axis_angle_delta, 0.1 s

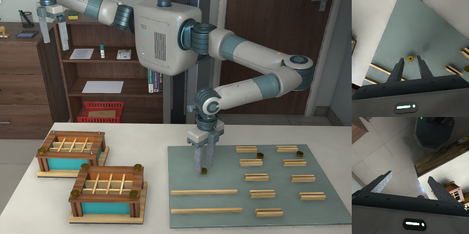R 453 -270 310, 0 0 -100, 0 100 0, 128. L 435 513 42, -1 0 -100, -99 15 1, 44. Base. Camera 1204 1005 801, -66 -53 -52, -63 77 1

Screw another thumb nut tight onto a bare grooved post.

right position: 0.0 0.0 0.0
left position: 0.0 0.0 -1.7; rotation: -0.05 -0.49 -0.87 0.2
base: 0.0 0.0 0.0
